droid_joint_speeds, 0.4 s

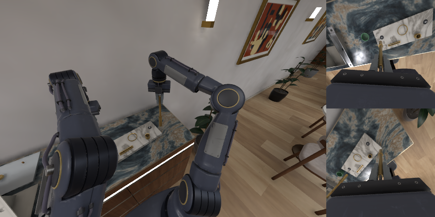R joints 33 27 60 68 -42 104 -125, 478 -293 318, 0 0 -100, -61 -79 0, 12. L joints -60 58 -83 60 38 99 158, 515 53 292, 0 0 -100, -31 -95 0, 12. Torso joints 583. Base. Camera 46 -47 686, 65 -40 -65, -53 -85 0

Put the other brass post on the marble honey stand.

[-0.48, 0.55, -0.01, -0.44, -0.44, 0.10, -1.21, 1.00, 0.04, 0.06, 0.04, -0.02, 0.03, -0.05, 0.02, 1.00, 0.000, 0.000, 0.000, 0.000]
